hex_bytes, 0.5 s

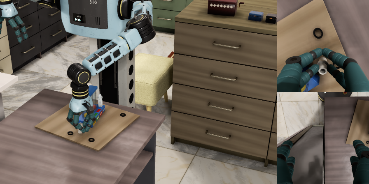R -510 660 1716, 0 100 0, 91 0 -40, 112, tips 19 -66 131, 19 66 131, -19 66 131, -19 -67 131. L -210 932 1471, 0 100 0, -85 0 -52, 0, tips 19 5 131, 19 -7 131, -19 -15 131, -19 15 131. Base. Camera 979, 0 47 88, 100 0 0

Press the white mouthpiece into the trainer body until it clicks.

8008008008008008000008008008008008008008008008008008008007F27AD4677FB8033DAFF98007F180380080080080080C7FC800800800800800800
